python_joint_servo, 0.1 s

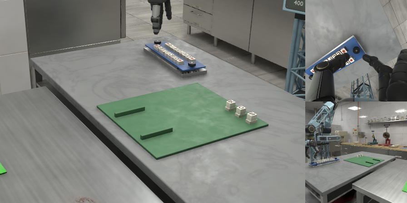R joints 32 51 -41 106 49 43 48, 359 -576 109, 0 0 -100, -86 -52 0, 37, tips 0 -31 176, 30 123 158, 0 29 178, -30 123 159. Torso joints 654. Camera 1883 733 702, -68 -60 -42, -66 75 2
arm.servo_j([0.560, 0.887, -0.722, 1.847, 0.858, 0.751, 0.830])
arm.gripper.move(0.037)
arm.move_thumb(0.000, -0.031, 0.176)
arm.move_index(0.030, 0.123, 0.158)
arm.move_middle(0.000, 0.029, 0.178)
arm.move_ring(-0.030, 0.123, 0.159)
torso.move(0.654)

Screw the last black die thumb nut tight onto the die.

arm.servo_j([0.525, 0.812, -0.741, 1.874, 0.784, 0.774, 0.770])
arm.gripper.move(0.057)
arm.move_thumb(0.000, -0.043, 0.176)
arm.move_index(0.030, 0.125, 0.157)
arm.move_middle(0.000, 0.040, 0.178)
arm.move_ring(-0.030, 0.124, 0.157)
